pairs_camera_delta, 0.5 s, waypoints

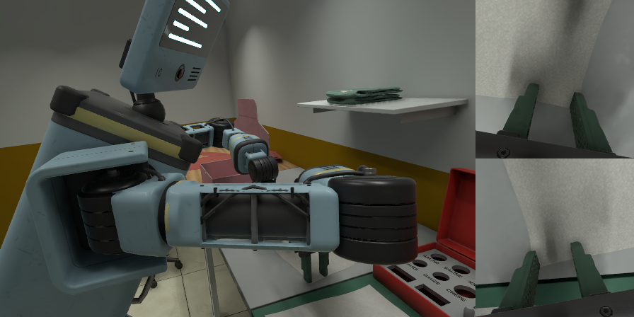R 186 274 717, 9 96 25, 91 -19 38, 36. L 96 232 925, 11 96 24, -91 19 -36, 36. Base. Camera 466, -10 -97 -24

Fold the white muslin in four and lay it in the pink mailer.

R: position x=+0 y=+1 z=+0 rotation rx=+0.0 ry=+0.0 rz=+0.1 grip=-7 | L: position x=+0 y=+2 z=+1 rotation rx=+0.1 ry=-0.1 rz=-0.2 grip=-8 | base forward=+0 left=+0 turn_left=+0.0
